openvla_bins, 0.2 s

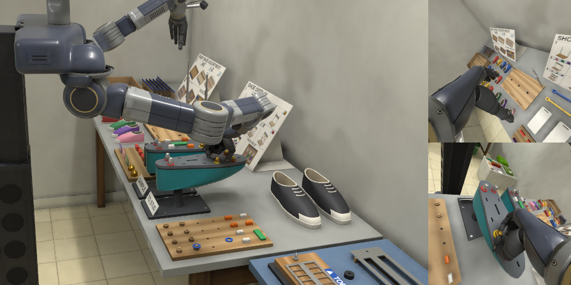R 10 62 1624, -10 93 35, -89 -24 39, 5, tips 17 32 106, 19 60 107, 7 44 71, -10 40 63, -21 39 57. L -133 -399 2076, -6 94 33, -1 33 -94, 96, tips 15 12 123, 21 -106 124, 4 -106 125, -13 -107 122, -28 -104 102. Base. Camera 753, 6 -94 -33

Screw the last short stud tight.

128 128 128 124 198 153 0 127 129 128 128 126 127 128 128 126 128 128 127 128 128 127 128 128 128 128 128 128 255 128 128 128 128 128 128 128 128 128 128 128 128 128 128 128 128 128 128
